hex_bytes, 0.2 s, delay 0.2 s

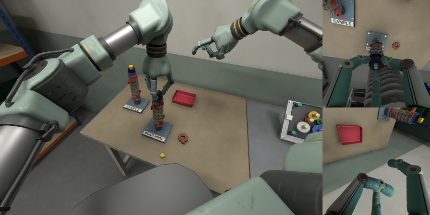R 175 238 557, -47 71 52, -47 -71 53, 55, tips 0 28 102, 34 19 147, -35 20 147. L -14 316 389, 0 100 -2, 95 1 30, 27, tips 0 21 145, 18 -12 146, -19 -11 146. Base. Head -22 45. Camera 550, 0 71 70, 100 0 0

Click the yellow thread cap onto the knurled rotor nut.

8008008008008008009C6800800800800800800800800800800800800800800800C5580081C80E8327ED8077DB7E2806800800800800800
